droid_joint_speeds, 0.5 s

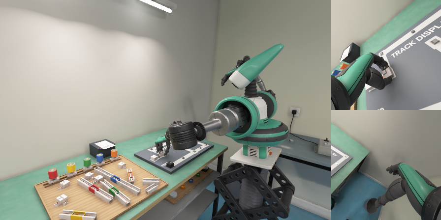R joints 131 88 -63 111 -81 112 -156, 326 -400 1267, 0 1 -100, 100 0 0, 96, tips 15 -12 123, 21 106 124, 4 106 125, -13 107 122, -28 104 102. L joints 73 78 -86 130 38 -57 69, 448 235 857, 2 -5 -100, -100 0 -2, 23, tips 16 -28 123, 24 -67 125, 5 -66 124, -11 -43 56, -22 -42 51. Torso joints 240. Base. Camera -229 1015 1351, 64 -74 -21, -75 -66 3

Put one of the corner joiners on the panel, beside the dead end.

[0.00, 0.00, 0.00, 0.00, 0.00, 0.00, 0.00, 0.00, 0.000, 0.000, 0.000, 0.000, 0.000, 0.000, 0.000, 0.000, 0.000, 0.000, 0.000, 0.000, 0.000, 0.000, 0.000, 0.01, 0.00, 0.02, 0.01, 0.03, -0.02, -0.01, 0.92, 0.001, -0.003, -0.004, 0.000, 0.003, 0.000, 0.000, 0.000, 0.000, 0.000, 0.000, 0.000, 0.000, 0.000, 0.000, -0.001, 0.000, 0.000, 0.000]
